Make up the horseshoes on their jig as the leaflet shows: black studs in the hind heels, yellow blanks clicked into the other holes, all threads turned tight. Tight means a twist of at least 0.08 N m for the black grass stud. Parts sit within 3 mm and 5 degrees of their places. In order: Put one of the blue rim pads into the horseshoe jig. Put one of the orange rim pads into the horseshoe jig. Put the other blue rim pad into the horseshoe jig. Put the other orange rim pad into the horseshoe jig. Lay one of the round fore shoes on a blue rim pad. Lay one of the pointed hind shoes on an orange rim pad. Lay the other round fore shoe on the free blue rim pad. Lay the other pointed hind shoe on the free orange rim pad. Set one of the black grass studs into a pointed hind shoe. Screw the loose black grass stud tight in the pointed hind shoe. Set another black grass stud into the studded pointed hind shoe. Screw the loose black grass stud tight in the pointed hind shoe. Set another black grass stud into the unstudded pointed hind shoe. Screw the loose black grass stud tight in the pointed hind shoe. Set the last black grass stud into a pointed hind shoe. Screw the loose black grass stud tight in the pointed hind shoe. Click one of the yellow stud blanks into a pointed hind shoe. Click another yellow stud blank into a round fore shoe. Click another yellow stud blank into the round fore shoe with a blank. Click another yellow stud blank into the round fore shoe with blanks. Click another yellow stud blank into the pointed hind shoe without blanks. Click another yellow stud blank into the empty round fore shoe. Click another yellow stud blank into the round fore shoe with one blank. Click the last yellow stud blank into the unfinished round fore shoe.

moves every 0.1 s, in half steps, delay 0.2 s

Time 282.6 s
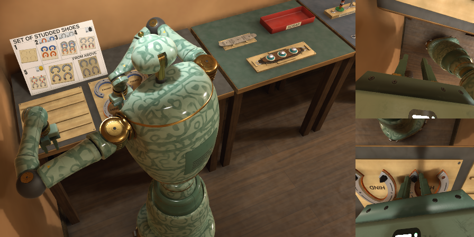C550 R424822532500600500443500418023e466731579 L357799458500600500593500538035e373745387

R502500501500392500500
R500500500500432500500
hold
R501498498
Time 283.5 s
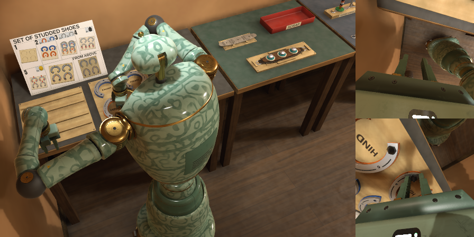C550 R424822532500600500502500400023e466728577 L357799458500600500593500538035e373745387

hold
R501500498
R501500498500508500494
R501500498500548500500
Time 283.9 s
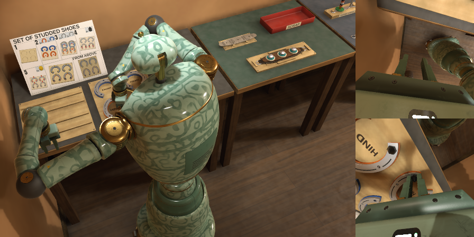C550 R424822532500600500502500400014e466728577 L357799458500600500593500538035e373745387

R501500498500588500500
R501500498500608500500
R501500498500614500500
R501500498500614500500e506526512
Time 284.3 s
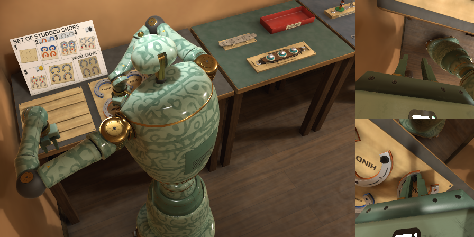C550 R424822532500600500441500419013e466730578 L357799458500600500593500538035e373745387

R501500498499612502500
R501500498497612500500
R501500498497614500500
R501500498499614502500
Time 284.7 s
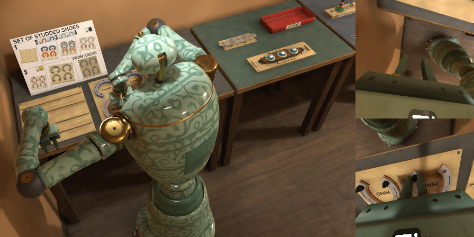C550 R424822533500600500400500490013e468735581 L357799458500600500593500538035e373746387

R500500497499614502500
R500500497499612502500
R500500497499612502500
R501500498499612502500
